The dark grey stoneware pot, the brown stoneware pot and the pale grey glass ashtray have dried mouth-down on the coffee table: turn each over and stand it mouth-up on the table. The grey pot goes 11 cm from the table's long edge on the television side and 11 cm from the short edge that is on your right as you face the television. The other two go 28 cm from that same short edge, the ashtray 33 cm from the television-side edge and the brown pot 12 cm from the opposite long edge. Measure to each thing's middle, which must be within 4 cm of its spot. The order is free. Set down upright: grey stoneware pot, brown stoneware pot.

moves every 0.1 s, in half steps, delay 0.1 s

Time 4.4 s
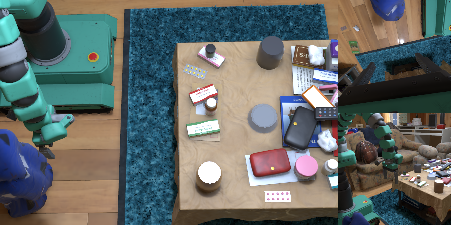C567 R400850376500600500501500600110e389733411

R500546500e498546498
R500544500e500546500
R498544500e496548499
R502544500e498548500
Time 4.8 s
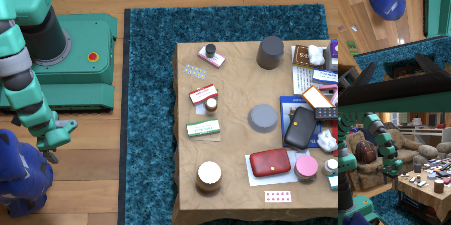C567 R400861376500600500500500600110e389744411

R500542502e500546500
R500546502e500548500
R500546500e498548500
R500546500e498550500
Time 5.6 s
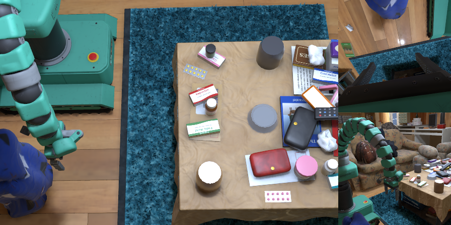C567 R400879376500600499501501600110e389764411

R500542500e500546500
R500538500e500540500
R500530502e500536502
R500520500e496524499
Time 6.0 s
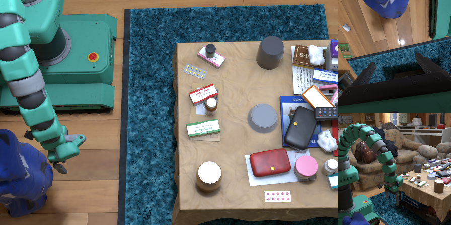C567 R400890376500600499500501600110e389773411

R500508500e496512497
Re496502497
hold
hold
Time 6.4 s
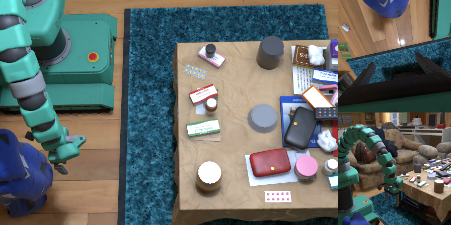C567 R400891376500600499500501600110e389776411

R500500500
hold
R508498499500502498500
R518496499501504496500
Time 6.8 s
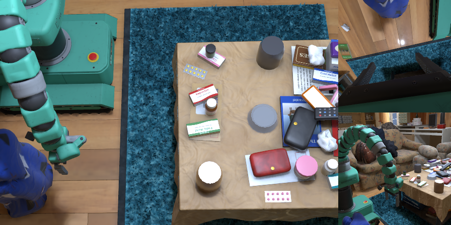C567 R400892376500600500501500600110e389776411

R537494498501508494500
R555494497499512492500
R580492496500516488500
R597488492499518484500
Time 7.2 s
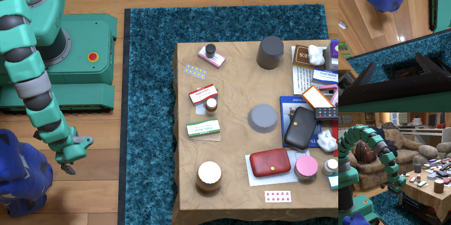C567 R409891376505600500508500600110e393776411

R609486491497522483500
R614484489495522483500
R615484490495522481500
R614484489495524481500
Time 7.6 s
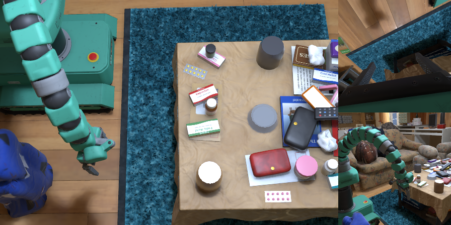C567 R429889374515599497521500598110e403778413

R614484489493524481500
R615482490491524480500
R614482489491522482500
R614482487491524482500
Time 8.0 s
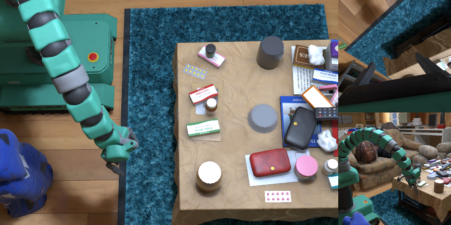C567 R456886371527596489539499592110e414780416

R612484487489524482500
R612484487489524482500
R612482487489524482500
R612480485487524483500
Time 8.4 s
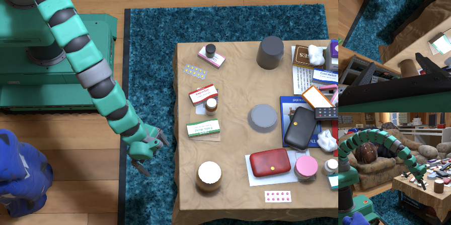C567 R479883369535591478554499584110e428783420

R610480487486522485500
R606484488486522485500
R593484488486520485500
R577484491488516488500
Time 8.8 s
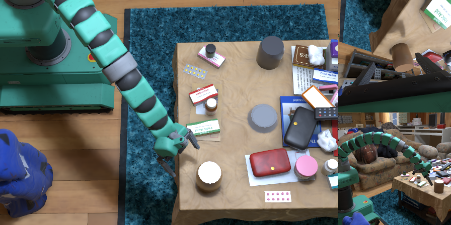C567 R502880366539585465567500574110e443788426

R554486493492512490500
R534490494493508493500
R515494495
hold
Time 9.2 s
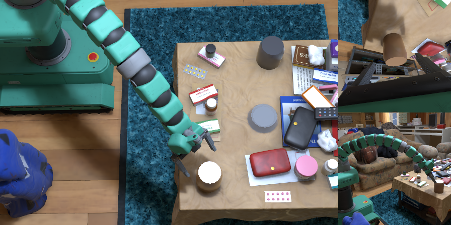C567 R512879364540581458572500569110e450792430

hold
hold
hold
hold
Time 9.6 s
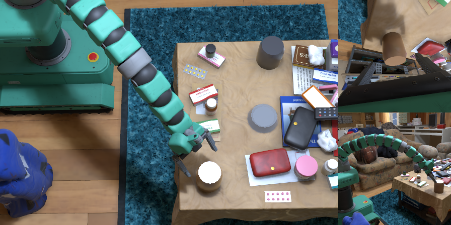C567 R512878364541581458572500569110e451792430

R498496500
hold
hold
hold
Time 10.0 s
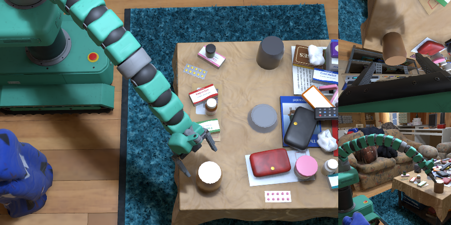C567 R512878364541581457572500569110e451792430

R503502496
R507510493
R513522486
R516528480
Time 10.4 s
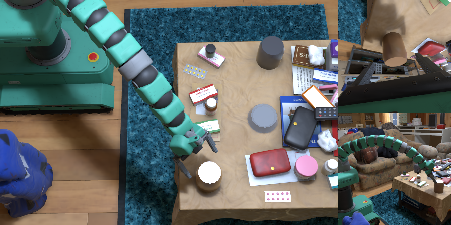C567 R513880363540581458572500569110e451794430

R521532475
R521536475
R521534475
R516528478
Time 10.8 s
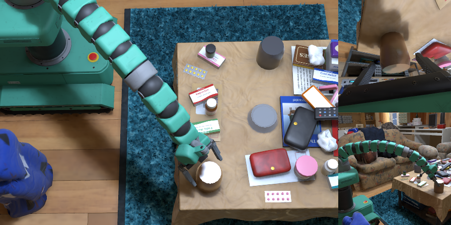C567 R517888359540582458572500569110e454806427

R515522482
R512516488
R507512493
R505502495
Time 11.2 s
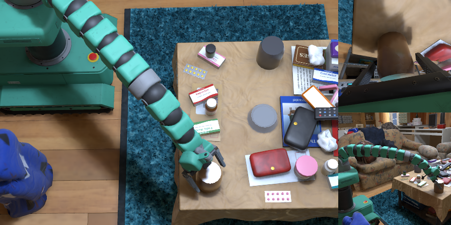C567 R520894356540582458572500569110e455817425

hold
hold
R500498500500500500460
R500498500500500500460
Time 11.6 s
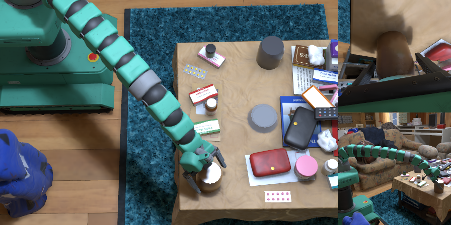C567 R520894355541581458572500569110e455819425

R500498500500500500460
R498498500500500500490
R498498500500500500490
R498498500500500500490
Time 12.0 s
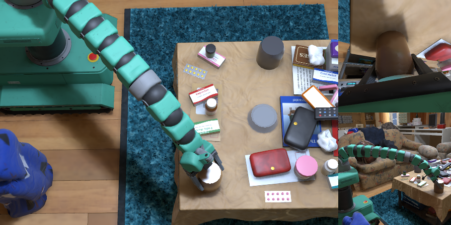C567 R520894355541581458572500569085e456819425

hold
hold
hold
hold
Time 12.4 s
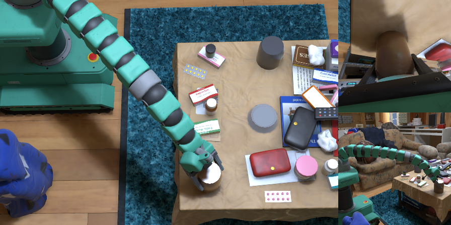C567 R520894355541581458572500569085e455819425

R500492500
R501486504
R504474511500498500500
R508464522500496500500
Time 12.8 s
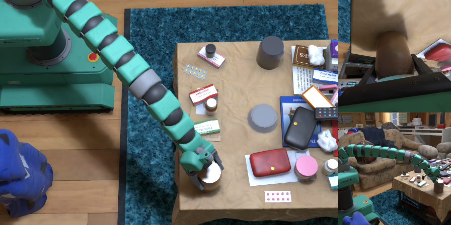C567 R520893356540581458572500569085e456818425

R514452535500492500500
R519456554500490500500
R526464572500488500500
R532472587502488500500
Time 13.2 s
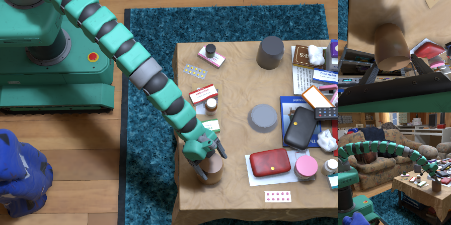C567 R524885364543580459568500573087e456807429

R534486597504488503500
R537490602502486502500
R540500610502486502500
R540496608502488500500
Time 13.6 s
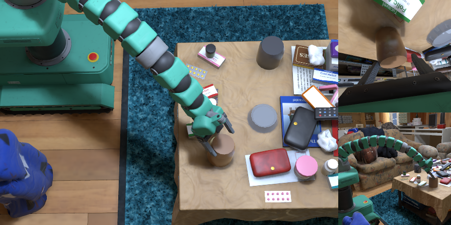C567 R531882384546581463561501579089e461796439

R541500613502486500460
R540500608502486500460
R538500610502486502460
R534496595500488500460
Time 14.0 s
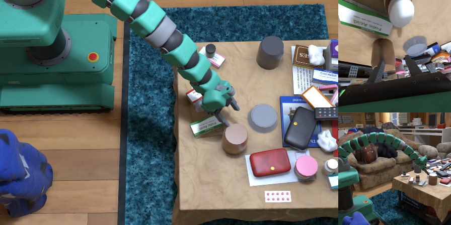C567 R540883407550581468554500584050e467791452

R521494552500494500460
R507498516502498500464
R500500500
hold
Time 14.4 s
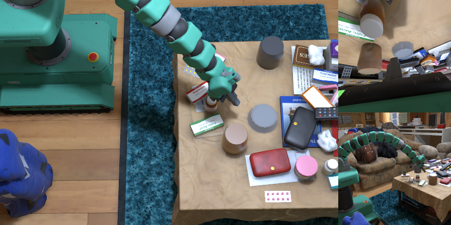C567 R544882417551581470550500586000e470790460

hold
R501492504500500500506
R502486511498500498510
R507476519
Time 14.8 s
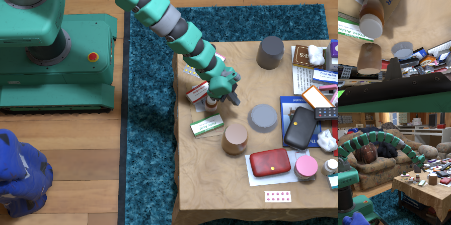C567 R544882417551581471550500586000e470790460

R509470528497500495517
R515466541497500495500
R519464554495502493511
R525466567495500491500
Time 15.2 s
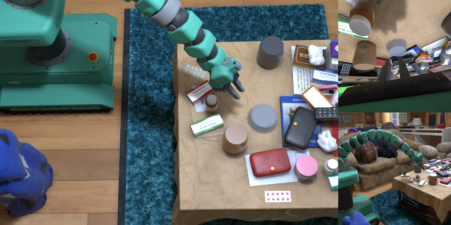C567 R547877423553579469550500586020e470785465

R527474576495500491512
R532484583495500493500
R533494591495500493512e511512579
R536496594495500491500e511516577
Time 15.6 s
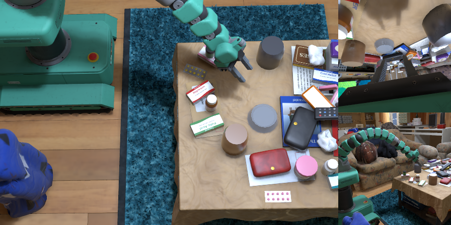C567 R553871439557574466551501586043e472784480

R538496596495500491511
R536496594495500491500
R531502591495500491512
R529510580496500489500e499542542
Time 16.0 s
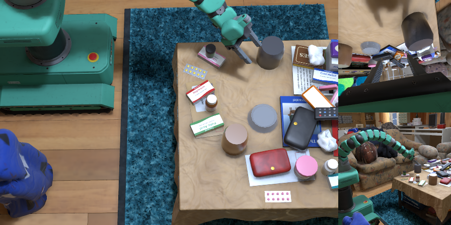C567 R562871461562569463551501586078e473789495

R523520565496500489511e502542535
R522530550496500489500e504550521
R514542537495500491511e501560508
R508552524495500491500e500566498
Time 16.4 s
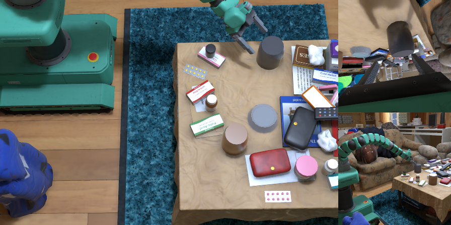C567 R567877474566564460551500586100e473798503

R506552511495500491507e499566492
R504548511497498493500e504558489
R505536509497498493500e501546494
R503524507e503532494
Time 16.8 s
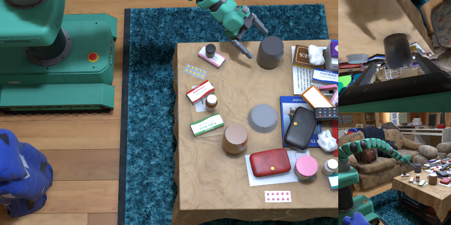C567 R568888477569559458551500586107e474811502

R501514504499500496500e502520500
Re500508502
hold
hold
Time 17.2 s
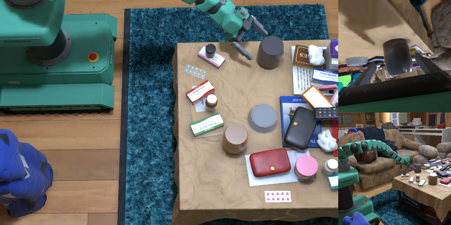C567 R568891478570557458551500586107e474816502

R500498500
hold
R504500501
R510504502e514506502
R519512497e522512502
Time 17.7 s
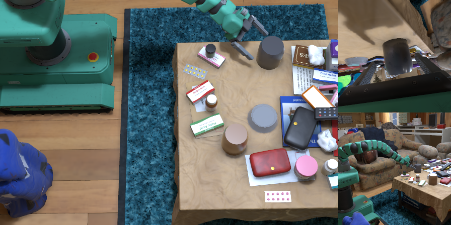C567 R569892478570557458551500586107e475816502

R526518492
R528524489
R529524487
R527522486
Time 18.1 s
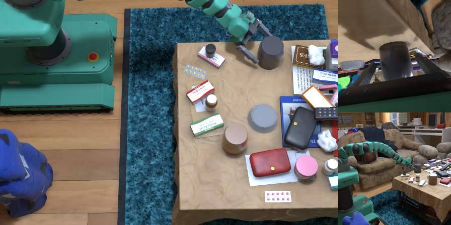C567 R574896476570557458552500586107e480821501

R523520486
R520512487
R514506490
R507504493
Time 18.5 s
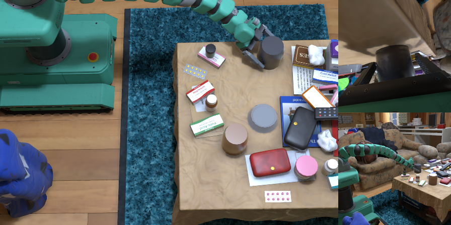C567 R579901473570557458552500586107e483828498

R505502495
hold
hold
R500496500500500500460
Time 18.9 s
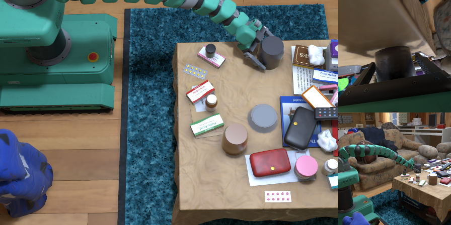C567 R580902472570557458551500586107e484830498

R500496500500500500460
R500496500500500500460
R498496500500500500490
R498496500500500500490
R498496500500500500490
hold
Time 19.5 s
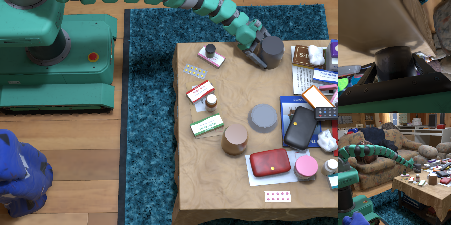C567 R580902472570557458551500586091e484830498

hold
R500496500
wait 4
R500494500
hold
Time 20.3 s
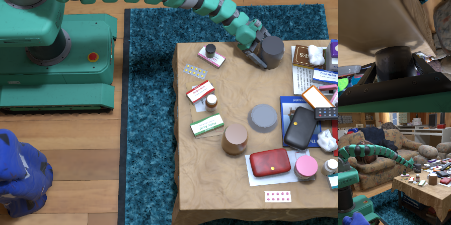C567 R580902472570557458551500586091e484830498

hold
hold
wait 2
R498496500e491512492
Re488518486
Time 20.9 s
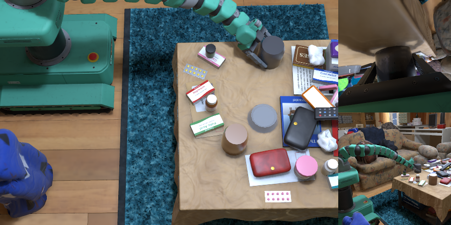C567 R581902472570558458551500586091e484829498

Re484522485
Re488524490
Re487524492
hold
